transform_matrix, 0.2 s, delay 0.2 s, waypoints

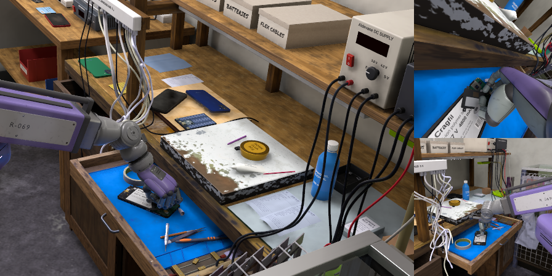R 472 355 6, -2 3 -100, 100 -8 -3, 0, tips 18 35 102, 19 59 102, 7 32 78, -8 29 71, -17 30 62. Camera 773 -900 934, -14 87 -48, 97 21 10
matrix: 0.083 0.996 -0.025 0.472 0.996 -0.082 0.032 0.355 0.030 -0.027 -0.999 0.006; gripper: 0.000; thumb: 0.018 0.035 0.102; index: 0.019 0.059 0.102; middle: 0.007 0.032 0.078; ring: -0.008 0.029 0.071; little: -0.017 0.030 0.062

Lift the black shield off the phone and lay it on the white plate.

matrix: 0.083 0.996 -0.024 0.472 0.996 -0.082 0.032 0.354 0.030 -0.027 -0.999 0.006; thumb: 0.018 0.035 0.103; index: 0.018 0.060 0.103; middle: 0.007 0.033 0.075; ring: -0.008 0.028 0.067; little: -0.015 0.030 0.060
